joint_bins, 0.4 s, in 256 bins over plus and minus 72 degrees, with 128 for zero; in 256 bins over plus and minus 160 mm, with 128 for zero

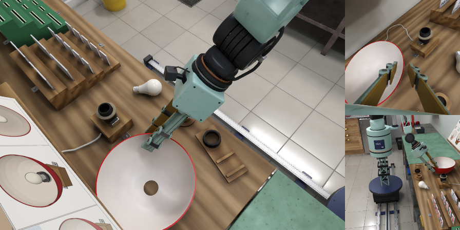R joints -24 56 105 117 28 57, 815 503 87, 27 58 -77, 62 -72 -32, 40. Torso joints 224. Camera 558 629 670, 39 -31 -86, -70 -71 -7

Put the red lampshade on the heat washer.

128 128 128 128 128 128 0 128
